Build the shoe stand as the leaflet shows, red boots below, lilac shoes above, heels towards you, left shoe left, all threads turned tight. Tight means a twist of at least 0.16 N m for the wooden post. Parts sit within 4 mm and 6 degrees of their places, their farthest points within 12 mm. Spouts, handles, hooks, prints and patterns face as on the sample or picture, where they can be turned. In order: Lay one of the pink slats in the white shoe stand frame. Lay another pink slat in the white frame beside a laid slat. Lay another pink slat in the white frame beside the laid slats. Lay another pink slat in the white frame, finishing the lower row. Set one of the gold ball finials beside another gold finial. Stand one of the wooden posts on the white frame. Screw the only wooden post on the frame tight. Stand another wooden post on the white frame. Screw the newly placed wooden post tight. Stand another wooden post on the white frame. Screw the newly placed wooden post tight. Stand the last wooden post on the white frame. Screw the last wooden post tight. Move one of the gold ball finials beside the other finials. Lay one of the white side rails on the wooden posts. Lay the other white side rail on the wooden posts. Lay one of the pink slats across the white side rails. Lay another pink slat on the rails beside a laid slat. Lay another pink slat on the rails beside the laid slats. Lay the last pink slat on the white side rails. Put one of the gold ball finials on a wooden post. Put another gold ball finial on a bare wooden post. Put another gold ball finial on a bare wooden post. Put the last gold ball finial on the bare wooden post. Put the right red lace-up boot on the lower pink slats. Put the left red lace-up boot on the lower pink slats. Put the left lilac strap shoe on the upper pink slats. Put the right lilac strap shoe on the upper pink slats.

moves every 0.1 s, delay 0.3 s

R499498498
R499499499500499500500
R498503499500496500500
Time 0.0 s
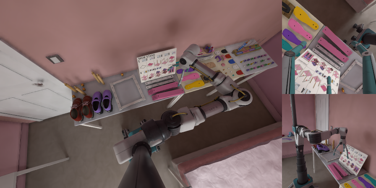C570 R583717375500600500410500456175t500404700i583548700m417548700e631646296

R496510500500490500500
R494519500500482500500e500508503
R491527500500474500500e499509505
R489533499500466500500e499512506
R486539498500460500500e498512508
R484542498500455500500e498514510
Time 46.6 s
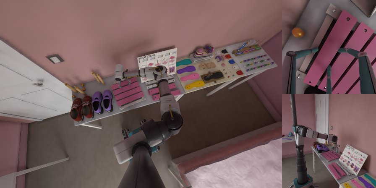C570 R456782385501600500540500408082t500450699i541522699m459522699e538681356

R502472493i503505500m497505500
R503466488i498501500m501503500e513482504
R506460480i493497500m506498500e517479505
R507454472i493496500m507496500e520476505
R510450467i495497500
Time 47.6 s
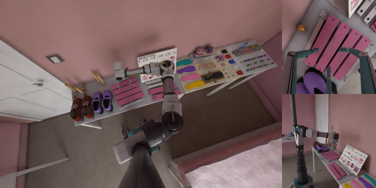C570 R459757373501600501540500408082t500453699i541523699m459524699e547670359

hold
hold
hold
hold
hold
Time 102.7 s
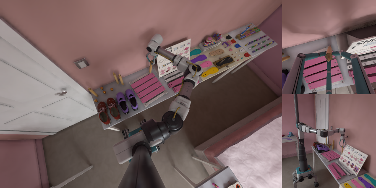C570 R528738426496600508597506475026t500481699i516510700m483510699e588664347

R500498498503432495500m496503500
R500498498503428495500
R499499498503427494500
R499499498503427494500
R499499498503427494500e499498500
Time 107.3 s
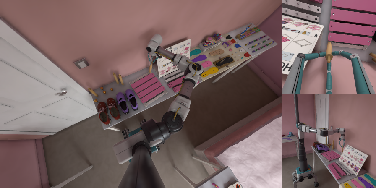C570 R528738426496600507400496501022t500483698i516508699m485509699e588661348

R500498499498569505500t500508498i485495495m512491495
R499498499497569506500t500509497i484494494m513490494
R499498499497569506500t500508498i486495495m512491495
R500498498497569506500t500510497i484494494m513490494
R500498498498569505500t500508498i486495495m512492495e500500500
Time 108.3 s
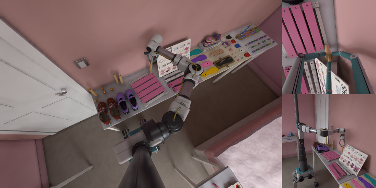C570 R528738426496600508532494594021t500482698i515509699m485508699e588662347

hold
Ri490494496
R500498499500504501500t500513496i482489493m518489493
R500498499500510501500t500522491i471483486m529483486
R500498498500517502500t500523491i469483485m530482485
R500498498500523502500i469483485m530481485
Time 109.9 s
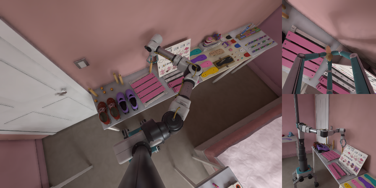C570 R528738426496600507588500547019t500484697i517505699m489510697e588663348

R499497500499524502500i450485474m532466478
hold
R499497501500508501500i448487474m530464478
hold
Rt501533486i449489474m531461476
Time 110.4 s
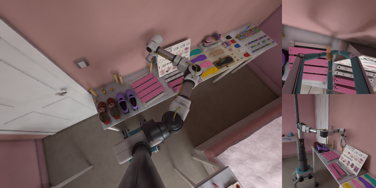C570 R528738426496600507599503513020t500484697i518503699m491511697e588664348

hold
Rt501525490i464486482m530472482
Rt500509497i486497496m509489496
R500497498t500499500i501500500m500500501
Rt500499500i501501500m499500500
R499497498t500499500i501501500m499500500
Rt500499500i501502500m498500500
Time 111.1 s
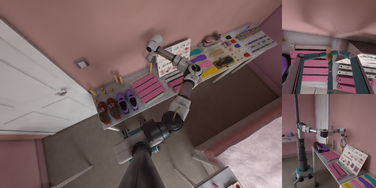C570 R528738426496600507600504508022t500483698i517503699m488513698e588664347

Rt500494500i505505500m494502500
Rt500491501i506508500m491501500
Rt500494501m492500500
Rt500498501i502504500m495499501
R500494498t500498501i502503500m496500501
R500485498
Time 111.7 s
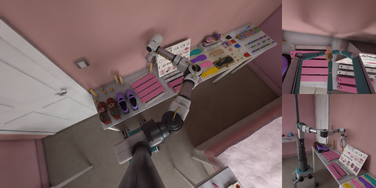C570 R528738426495600508600504508035t500476698i522508699m482515699e588664347

R500476499t500498500i501502500e500490501
R500470499t500499500
R499469498500496499500
R499471497501491499500
R495475492501479498500
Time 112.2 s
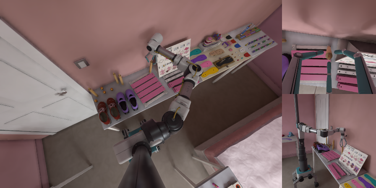C570 R528733426495600508600504508045t500471699i525514699m475515700e588661347

R489479484502464497500
R478483471502452496500
R467487456502446496500e504496498
R458491444502444495500e505496497
R452495437502445496500
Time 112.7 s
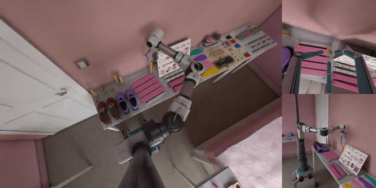C570 R526723423496600508594501534045t500471699i525514699m475515700e589658347

R449498435502443495500
R448498437501440495500
R447499440501436495500
R446499443501434495500e477499512
R444499446502433495500e471499514
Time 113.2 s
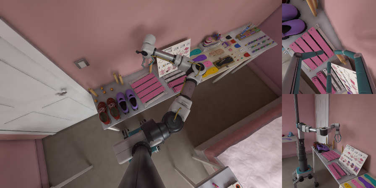C570 R509721401496600509541494591045t500471699i525514699m475515700e588658348

R443499450502433495500e467498515
R441500453502433495500e460501516
R439500456502433495500e453500517
R437499459502433495500e448499516
R435499462502433495500e445499514
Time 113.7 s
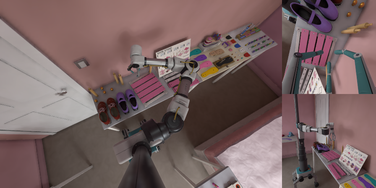C570 R486721379496600508451491586045t500471699i525514699m475515700e576658354

R434498465502433495500e440499511
R432499468502433496500e437498508
R430500471502433496500e435497505
R429500475502433496500
R427499478502433496500
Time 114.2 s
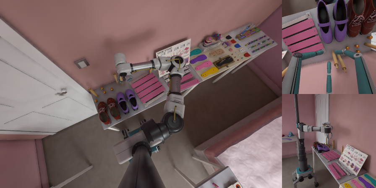C570 R461721364497600507401496510045t500471699i525514699m475515700e551657360

R425498481502433496500
R423499484503433496500
R422499487503432496500
R421500491503432496500e427494476
R419499493503432496500e425493469
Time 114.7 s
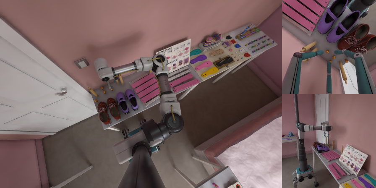C570 R432721355497600506434502425045t500471699i525514699m475515700e522655358

R421499495503434497500e424493463
R423499496503437497500e427495456
R435502497502446498500
R451508498502458499500
R469512499502473499500
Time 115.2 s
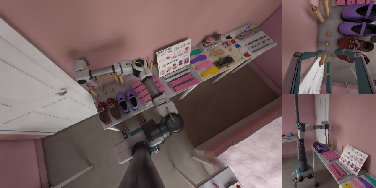C570 R400721352497600506523506403045t500471699i525514699m475515700e491652344

R484514500
R494512500501494501500
hold
hold
hold
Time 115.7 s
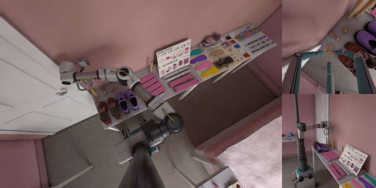C569 R384725352497600506565506424045t500471699i525514699m475515700e478655334

hold
hold
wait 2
R501500499
hold
hold
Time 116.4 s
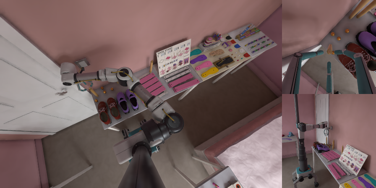C569 R383726352496600506566507425045t500471699i525514699m475515700e478655335

hold
R500509499
R500519499501500499500
R500529499
R500533499
R501531499
R501527499
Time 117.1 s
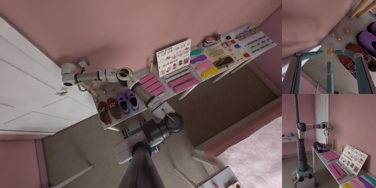C569 R383730352497600506566507425045t500471699i525514699m475515700e477658334

R500520499
R500515498e496507496
R500509498e496503497
R500504498
hold
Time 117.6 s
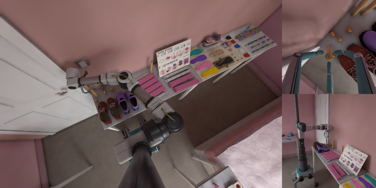C569 R384741352497600506566507425045t500471699i525514699m475515700e477664333

hold
hold
Rt500505500i495498500m505497500
Rt500511500i491495500m510494500
Rt500512500i490494500m510494500
Rt500506500i495497500m505497500
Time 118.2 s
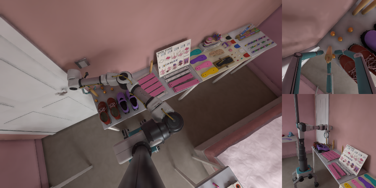C569 R384744352497600507566507425045t500471699i525514699m475515700e477664333

Rt500508498i490494497m510494497
Rt500517493i478487491m523487490
Rt500527489i467481484m534480483
hold
Rt500524491i468480484
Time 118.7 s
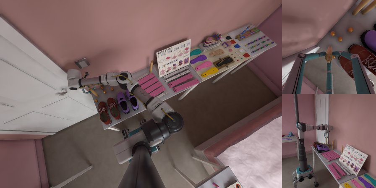C569 R384744352497600507566507425022t500483699i515509699m485509699e477664333

Rt500523491
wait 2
R500491499
R501484499
R504477499500498500500
R511474500500496500500
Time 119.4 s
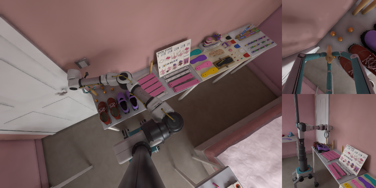C569 R384744352497600507566507425020t500485698i515509699m486509699e477664333

R526474502500495500500
R544476504499494500500e546487537
R559479506499493500500i467481483
R567482507499493500500
R571485509499493499500
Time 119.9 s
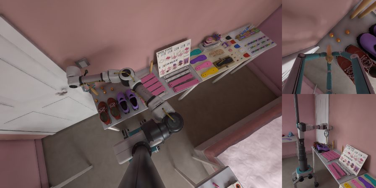C569 R389735353497600507569507428020t500485698i515509699m486509699e481661337

R571486511500493499500
R571487514500492499500e570493525
R569487516500492499500e569493520
R568487520499492499500e566493515
R566487524499492499500e565495511
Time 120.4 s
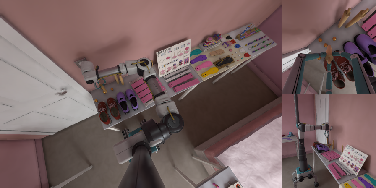C570 R418728358496600506576507436020t500485698i514509699m486509699e513656355

R565487529499491499500e564494507
R563487532500491499500
R561487535500492499500
R559489537500492500500
R556496538500492500500
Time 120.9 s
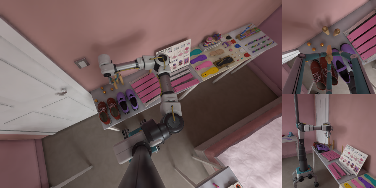C570 R442724367495600505583507445020t500485698i514509699m486509699e535654360

R552504536500492499500
R539515527500492499500e532505495
R525524517500493499500
R512527508t500523492m534481483
R504525502
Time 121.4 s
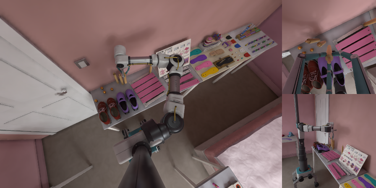C570 R465722382495600504589507455020t500485698i514509699m486509699e557654359

R501518500501499500500
R500512498
R500506499
R500503498
hold
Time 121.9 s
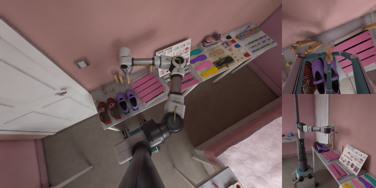C570 R470732385495600504591507460020t500485698i514509699m486509699e562658358

hold
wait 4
R498498498
hold
hold
hold
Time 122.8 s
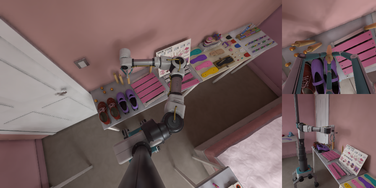C570 R470733385495600504591507460020t500485698i514509699m486509699e562658358

hold
R502499503499500499500
R505500508498500498500
R506501511498500497500
R506501510498500497500
R504501506
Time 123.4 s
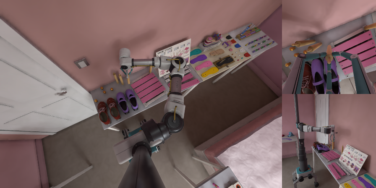C570 R470733386496600503591505459020t500485698i514509699m486509699e561658358

R502501502
R500501500
hold
hold
hold
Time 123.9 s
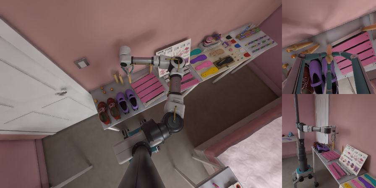C570 R472734389498600501591502459020t500485698i514509699m486509699e560658358

R500500498
R500501498t500522492m534481482
R500502499500500499500
R500503499
R500504499
R499505498
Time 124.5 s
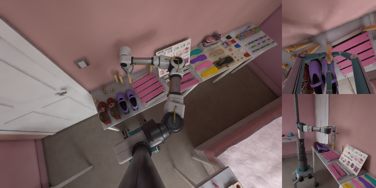C570 R472735389498600502591502459020t500484698i514509699m486509699e560659358

R499505498
R499507498
R500508499
hold
hold
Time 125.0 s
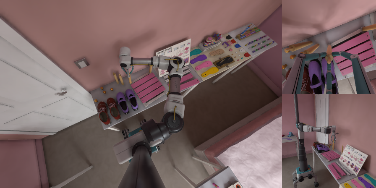C569 R472737390499600502591502459019t500484698i515509698m486509698e559660359

R501503499
R500499499
R500495499
R500491498
R498489496
